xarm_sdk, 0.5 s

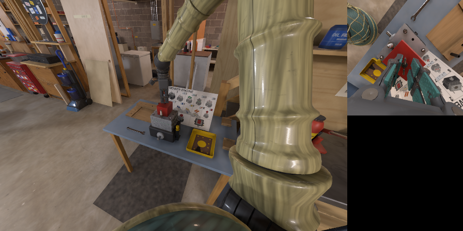R 715 -347 301, 0 0 -100, 89 -45 0, 23. Base. Head -32 38. Camera 123 -46 682, 67 -42 -62, -53 -85 0
arm.set_servo_cartesian([715.1, -347.2, 300.6, 179.8, 0.2, 63.0])
arm.set_gripper_position(177)
base.move(0.0, 0.0, 0.0)
head.move(-32.1, 38.0)

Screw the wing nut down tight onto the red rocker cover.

arm.set_servo_cartesian([714.4, -347.2, 299.4, 179.8, 0.2, 116.2])
arm.set_gripper_position(410)
head.move(-31.9, 37.9)
